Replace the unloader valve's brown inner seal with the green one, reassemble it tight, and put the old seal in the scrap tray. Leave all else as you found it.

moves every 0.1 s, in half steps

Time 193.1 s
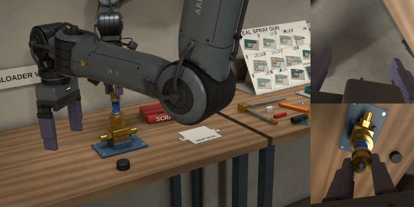C519 R462592555497600496577500436030e532497568 L444586457500600500535500594094e512541398

R504500507500610500500
R504500507502610499500
R505500506502610499500
R504500505502610499500
R504500505502610499500
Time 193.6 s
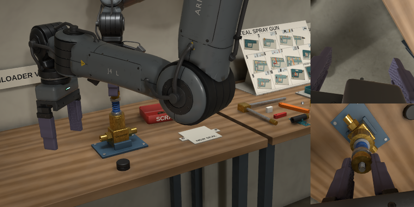C519 R462592556495600501486500401030e535502567 L444585457500600500535500594094e512541398

R505500503500610500500
R505500503499610498500
R504500502499610498500
R504500502499606498500
R503500500500586500500e494508490
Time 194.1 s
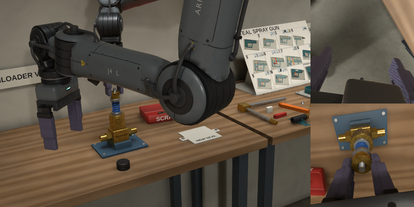C519 R462592557498600504409500458030e535508562 L444585457500600500535500594094e512541398

R503500500500562500513
R502500499500536500500
R502500499500514500500
hold
hold
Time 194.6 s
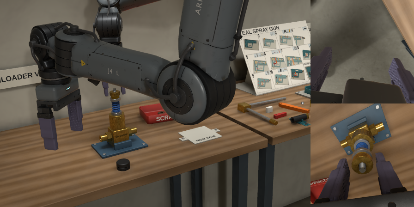C519 R463592556499600505402500479043e534508561 L444586457500600500535500594094e512541398

R500500500500500500500
hold
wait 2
R500500500500476500500
R500500500500448500500
R501498502500420500500
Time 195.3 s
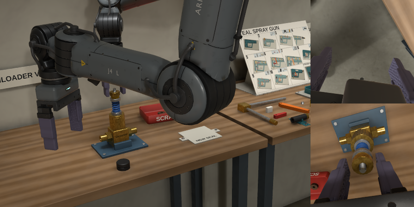C519 R463592556498600505411500454043e535508562 L444586457500600500535500594094e512541398

R500498500500398500500
R498500501500386500500
R498500501500384500500
R500500500500386500500
R500500500500386500500
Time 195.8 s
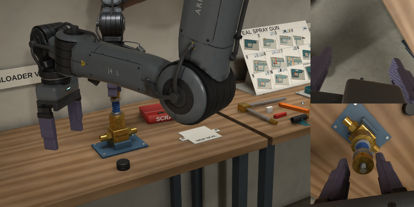C519 R463592556495600500497500400043e535503566 L444586457500600500535500594094e512541398

R500500500500384500500
R500500500500384500500e485474510
R500500500500384500500
R500498500500386500500
R500498500500386500500
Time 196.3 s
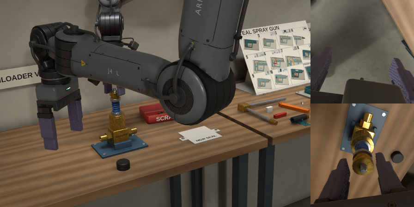C519 R463592556498600495587500451043e532497568 L444586457500600500535500594094e512541398

R500500500500384500500
R500500500500384500500
R500500500500384500500
R500500500501386502500
R500500500501386502500
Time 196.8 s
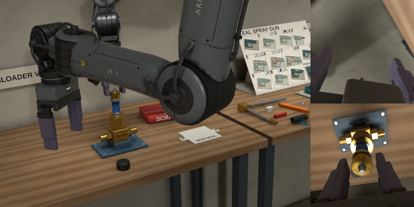C519 R463592556502600496584500555043e527492568 L444586457500600500535500594094e512541398

R500500500500384500500
R500500500500384500500e476474497
R499500498500386500500
R500498500500386500500
R500500500500386500500
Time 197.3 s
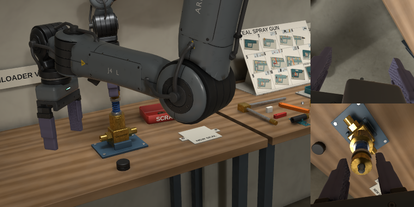C519 R463592556505600500490500600043e521485567 L444586457500600500535500594094e512541398

R498500501500386500500
R500500500500384500500
R500500500500384500500
R500500500500386500500
R499500498500390500500
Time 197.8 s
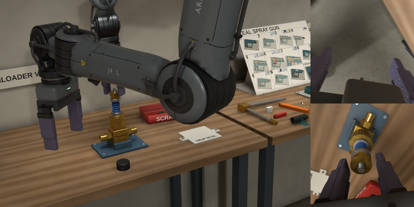C519 R462592556502600504407500538043e519479568 L444586457500600500535500594094e512541398

R500500500500410500500
R500498500500434500460
R500498500500464500460
R500500500500486500460
hold
